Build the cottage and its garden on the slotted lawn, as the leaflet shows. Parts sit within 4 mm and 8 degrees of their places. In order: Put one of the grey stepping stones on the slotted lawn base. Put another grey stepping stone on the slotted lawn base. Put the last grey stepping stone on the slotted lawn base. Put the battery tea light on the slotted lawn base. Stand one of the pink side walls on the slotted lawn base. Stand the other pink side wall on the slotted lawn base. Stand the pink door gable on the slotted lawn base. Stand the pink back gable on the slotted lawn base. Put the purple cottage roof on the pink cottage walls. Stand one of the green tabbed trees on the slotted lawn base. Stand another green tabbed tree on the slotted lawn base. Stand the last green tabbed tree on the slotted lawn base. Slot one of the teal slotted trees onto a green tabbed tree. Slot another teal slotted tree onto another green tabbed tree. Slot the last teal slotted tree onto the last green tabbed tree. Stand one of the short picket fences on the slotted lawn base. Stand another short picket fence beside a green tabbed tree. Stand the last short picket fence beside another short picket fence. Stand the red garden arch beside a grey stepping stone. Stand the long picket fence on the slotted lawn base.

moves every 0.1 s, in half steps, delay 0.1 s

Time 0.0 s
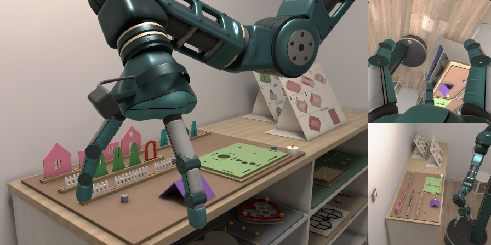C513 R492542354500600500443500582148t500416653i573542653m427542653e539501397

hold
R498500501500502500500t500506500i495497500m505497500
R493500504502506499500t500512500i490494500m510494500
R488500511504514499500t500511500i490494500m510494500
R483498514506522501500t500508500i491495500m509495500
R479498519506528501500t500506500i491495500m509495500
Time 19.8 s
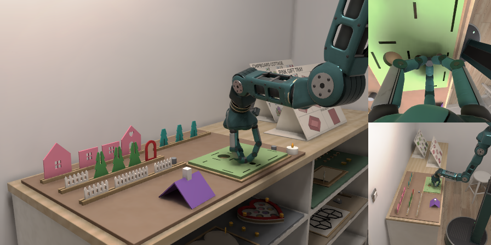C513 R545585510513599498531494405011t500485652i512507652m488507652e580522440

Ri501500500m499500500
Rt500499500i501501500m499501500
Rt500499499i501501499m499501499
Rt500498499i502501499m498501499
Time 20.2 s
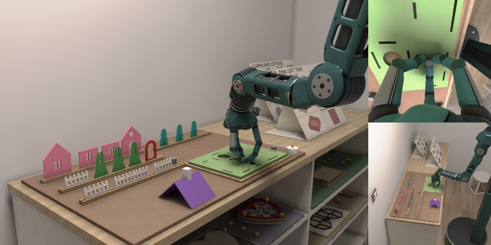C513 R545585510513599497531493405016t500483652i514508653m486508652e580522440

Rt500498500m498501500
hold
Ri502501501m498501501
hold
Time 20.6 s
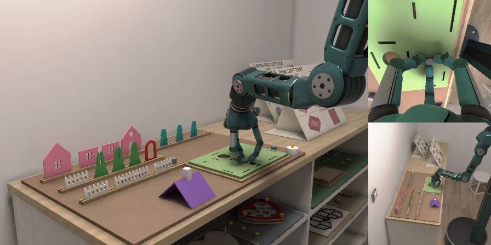C513 R545585510513599497531493405021t500481652i516509652m484509652e580522440

hold
R501490502
R503478505500502500500
R513474515501510502500t500499500
R522472529502516503500
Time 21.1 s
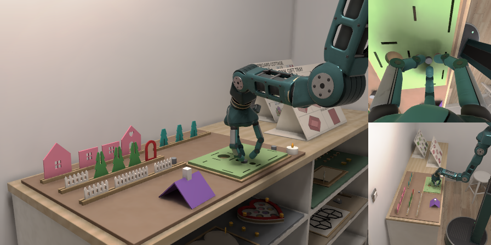C513 R546583511513599497531493405022t500481652i517510652m483510652e580522440

R531476539502524503500
R540478548502530503500t500498500i502501500m497501500
R546482554502532503500
R546484558503534505500i502501500
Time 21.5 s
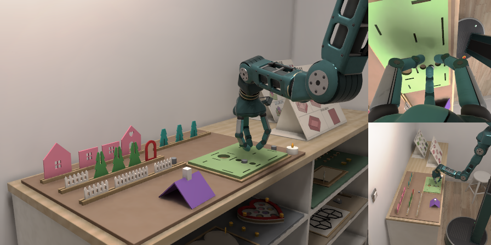C513 R553577520510599497512496401025t500479652i518510652m482510652e580521444

R548490557503534505500
R548492557503534505500
R546494558505534504500
R546496558505534504500
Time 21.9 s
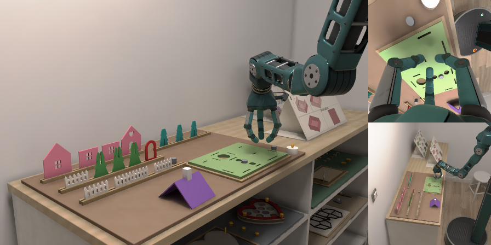C513 R563575532505600497486498401027t500478652i519511653m481511652e580518453

R546500554503534505500
R544502550502532503500
R537504545504526502500
R529506536504520502500
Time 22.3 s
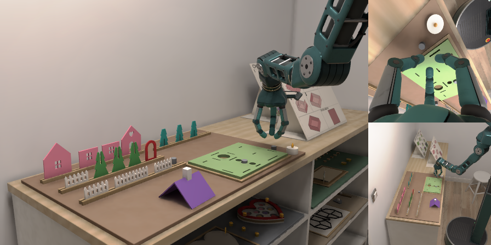C513 R573575543501600499463499407027t500478652i519511653m481511652e581514462

R519512521501514502500
R511514512501508502500
R503514505502504499500
R501510502502502499500
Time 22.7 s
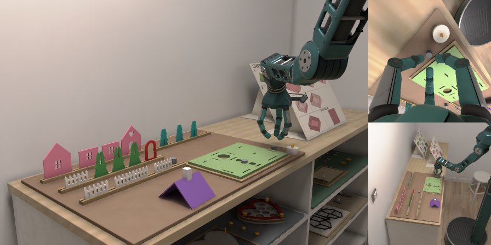C513 R577578548500600500455499411027t500478652i519511653m481511652e582511468

R498506501
R500504500
hold
hold
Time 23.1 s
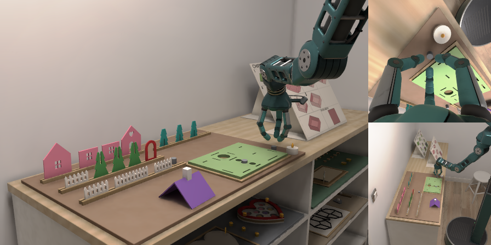C513 R577579548500600500454500411027t500478652i519511653m481511652e582511468

hold
R500508500
R500518500
R500528500
R502534499t500502500i497499500m502499500
